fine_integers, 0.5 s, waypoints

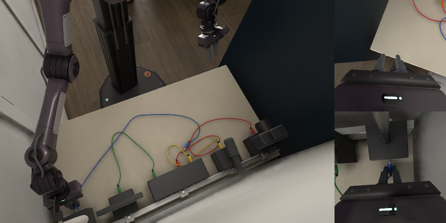R 518 -586 55, 32 -9 -94, -26 -96 0, 12. L 364 235 105, 50 1 -86, 0 -100 0, 30. Base. Camera 685 -376 975, -25 29 -92, 62 78 8
51818,-58623,5513,30238,-4045,5222,1246,36408,23540,10545,-30279,-25,-8192,3002,0,0,0

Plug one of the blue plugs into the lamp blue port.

54043,-59137,5921,30226,-3996,5347,36,36466,23565,10530,-30286,-28,-8183,3002,-36,14,-9
